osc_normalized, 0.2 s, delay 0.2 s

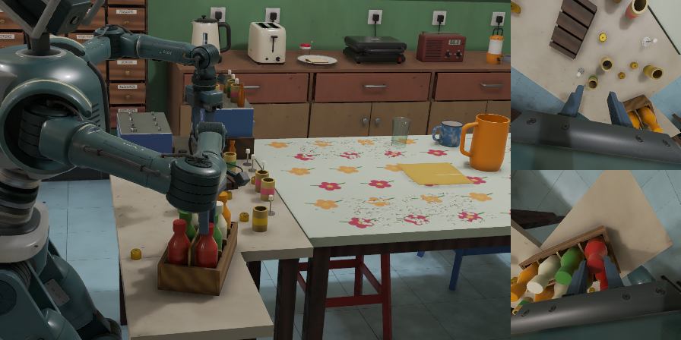R 373 -106 154, -1 1 -100, -47 -88 -1, 29. L 419 343 232, -1 1 -100, 52 -85 -1, 44. Base. Camera 157 -1558 838, 20 91 -35, 98 -20 5

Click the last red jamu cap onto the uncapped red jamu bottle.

[0.000, 0.000, 0.000, 0.000, 0.000, 0.000, 0.25, 0.000, 0.000, 0.000, 0.000, 0.000, 0.000, 0.19, 0.000, 0.000, 0.000]
